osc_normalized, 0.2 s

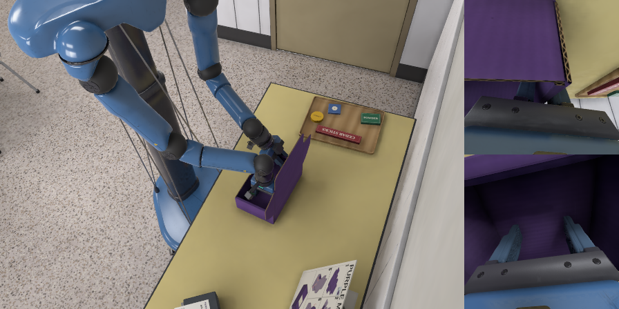R 465 31 775, 0 0 -100, -98 -20 0, 72. L 436 192 799, 51 22 -83, -20 97 14, 23. Base. Camera 1017 -550 2189, -45 37 -81, 74 67 -11

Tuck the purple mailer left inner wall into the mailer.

[0.000, 0.000, 0.000, 0.000, 0.000, 0.000, -0.54, 0.000, 0.000, 0.000, 0.000, 0.000, 0.000, 0.51, 0.000, 0.000, 0.000]
